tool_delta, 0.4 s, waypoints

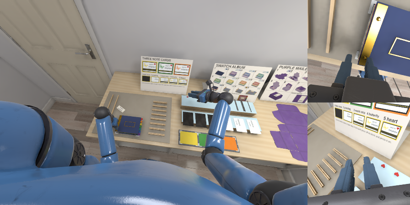R 267 646 488, -57 58 59, 76 10 64, 22. L -280 775 287, 0 100 0, 100 0 -5, 30. Base. Head 11 57. Camera 843, 0 84 54, 100 0 0

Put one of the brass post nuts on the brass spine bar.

R500500501 L554434498500500451500 B500500500 E500500
